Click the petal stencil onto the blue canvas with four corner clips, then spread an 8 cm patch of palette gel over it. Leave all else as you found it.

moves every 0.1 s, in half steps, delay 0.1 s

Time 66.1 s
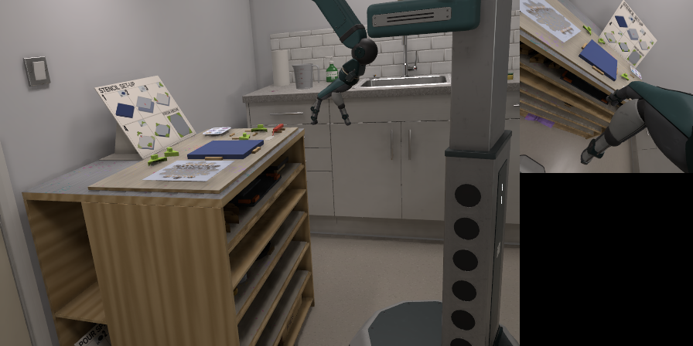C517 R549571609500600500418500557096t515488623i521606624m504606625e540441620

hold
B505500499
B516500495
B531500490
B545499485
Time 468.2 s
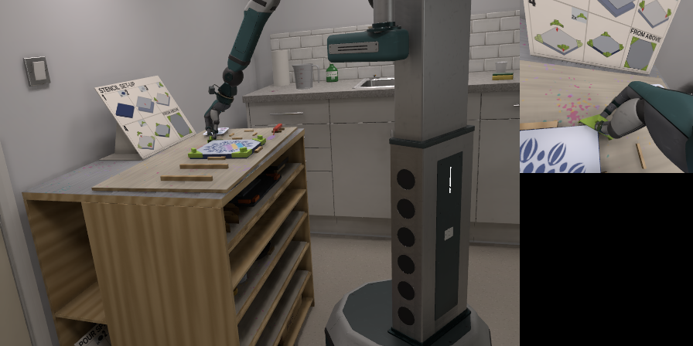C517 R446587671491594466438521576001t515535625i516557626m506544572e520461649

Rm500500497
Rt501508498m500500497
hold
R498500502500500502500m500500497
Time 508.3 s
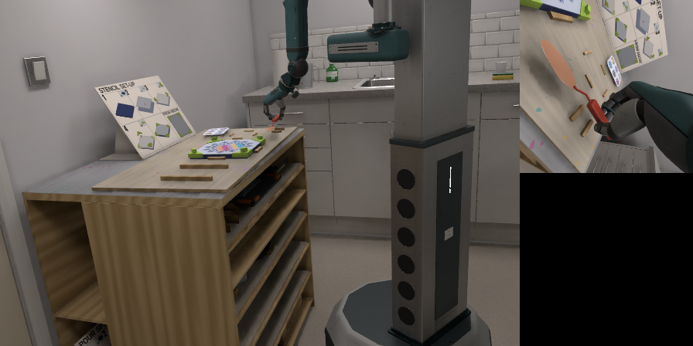C517 R508582705511590541403500525012t516532624i524560625m507560625e540445672

R502534500498502500500
R500520500498502500500
R500510500
R500506500
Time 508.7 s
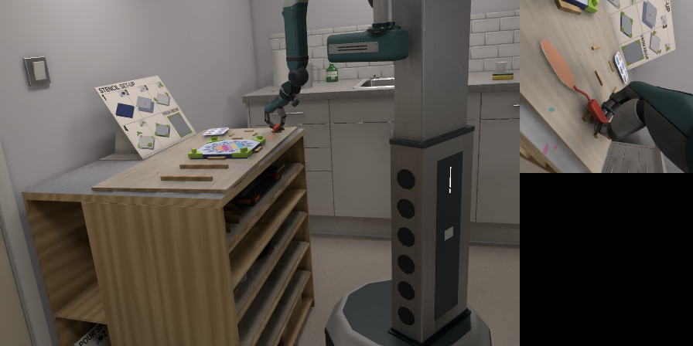C517 R509589705511591539404501527012t516532624i524560625m507560625e539452674

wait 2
Rt501515496i499493498m499494498
Rt500505499i500498499m500498499
Rt500499500i500501500m500501500
Rt500497500i500503500m500503500
Rt500495500i500505500m500505500
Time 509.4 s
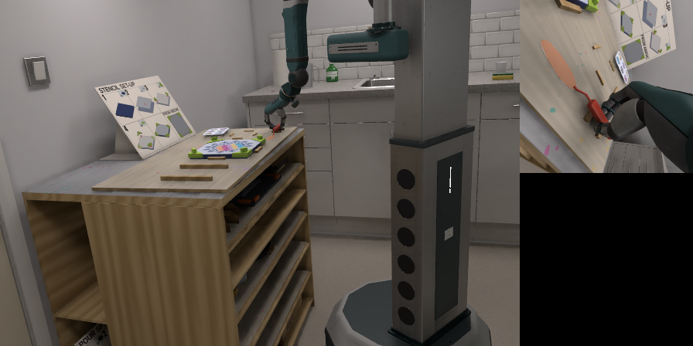C517 R509590705511591539404500527014t515531625i524561625m507561625e539453674

Rt500490500i500511500m500511500
Rt500492500i500508500m500509500
Rt500496500
Rm500501500
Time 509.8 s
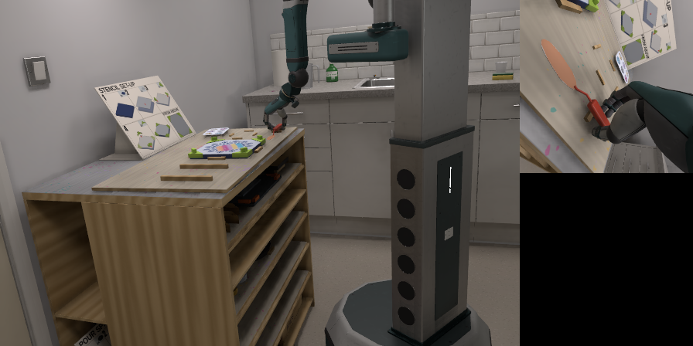C517 R509590705511591539404501527032t515523625i524570625m507570625e539453674

hold
R500494500
R500464500
R500432500t500498500i500502500m500502500
R503414495
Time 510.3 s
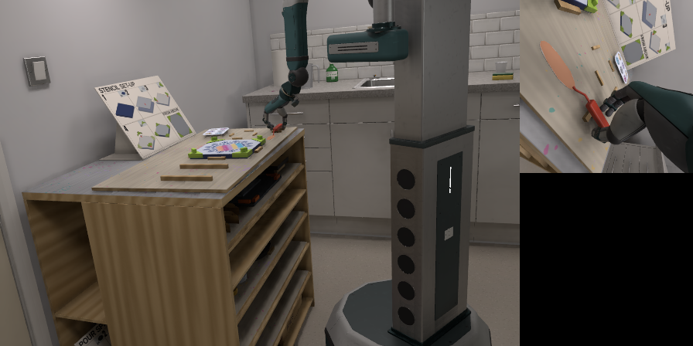C517 R509587705511591539404500527034t515522625i524571625m507571625e539450673

R510410490t500495500i500505500m500505500
R521410482t500494500i500506500m500506500
R532410474
R536412467t500491500i500509500m500509500
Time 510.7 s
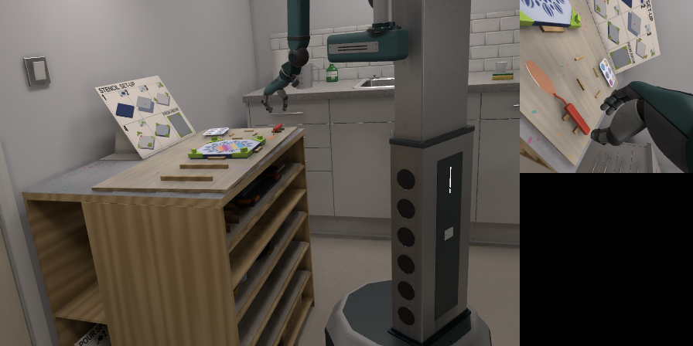C517 R510569703511591539404500527042t515518625i524576625m507576625e545433667

R536422467i500507500
R525450479
R511478492
hold
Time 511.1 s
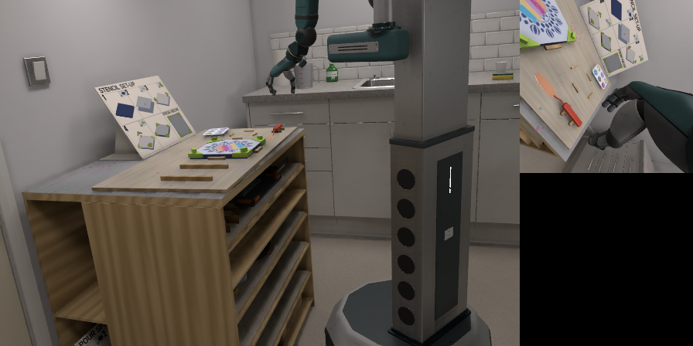C517 R517553697511591539404500527059t515510625i524584625m507584625e554418658

hold
hold
hold
hold
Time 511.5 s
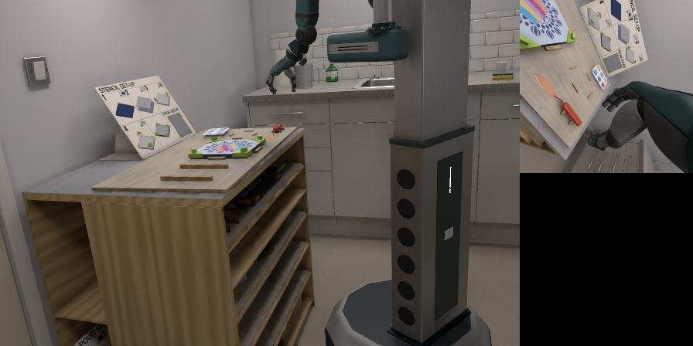C517 R517553697511591539404500527060t515510625i524584625m507585625e555417658

hold
hold
hold
hold
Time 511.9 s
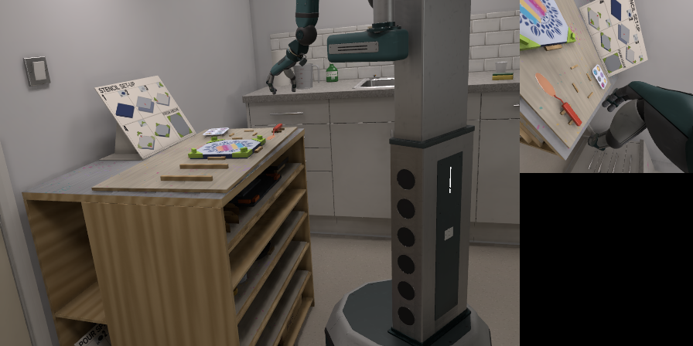C517 R517553697511591539404500527060t515510625i524584625m507585625e555417658

hold
hold
hold
hold
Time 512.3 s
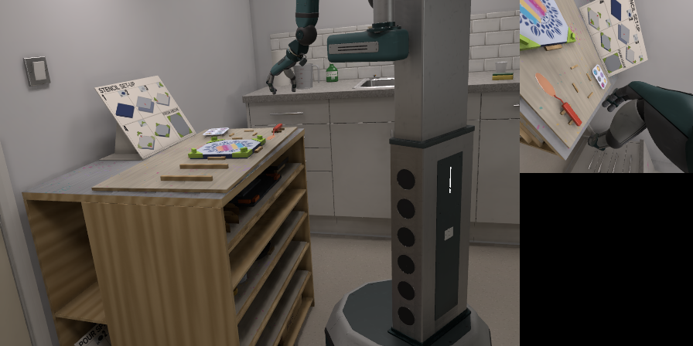C517 R517553697511591539404500527060t515510625i524584625m507585625e555417658

done
